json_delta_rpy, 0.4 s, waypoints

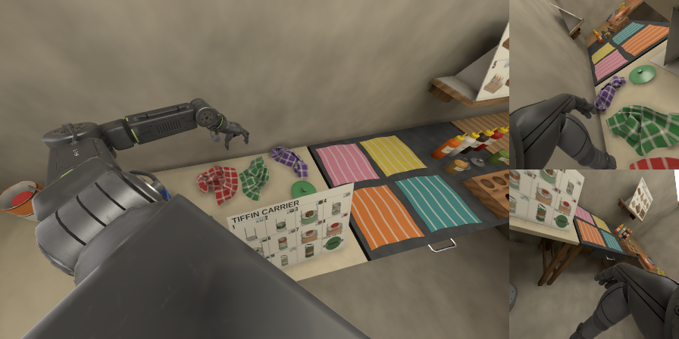R 60 -402 987, 0 0 -100, 100 0 0, 81, tips 13 -10 103, 18 89 104, 3 90 105, -11 90 102, -24 88 86. L 462 373 1037, -1 0 -100, -89 45 1, 69, tips 13 2 104, 20 -79 105, 6 -80 105, -8 -34 55, -18 -33 50. Base. Head 35 55. Camera 111 38 1543, 47 33 -82, 57 -82 0

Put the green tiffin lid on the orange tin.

{"right": {"position": {"x": -0.4, "y": 0.9, "z": 0.5}, "rotation": {"roll": -0.1, "pitch": 0.0, "yaw": 0.0}}, "left": {"position": {"x": -0.4, "y": 1.0, "z": -0.1}, "rotation": {"roll": -0.1, "pitch": -0.1, "yaw": 0.0}, "thumb": {"thumb_x": 0.1, "thumb_y": -0.2, "thumb_z": 0.0}, "index": {"index_x": 0.0, "index_y": -0.2, "index_z": 0.0}, "middle": {"middle_x": 0.0, "middle_y": -0.2, "middle_z": 0.0}, "ring": {"ring_x": -0.1, "ring_y": 0.0, "ring_z": -0.8}, "little": {"little_x": 0.2, "little_y": 0.0, "little_z": 0.1}}, "base": {"forward": 5.1, "left": -11.0, "turn_left": -2.7}}
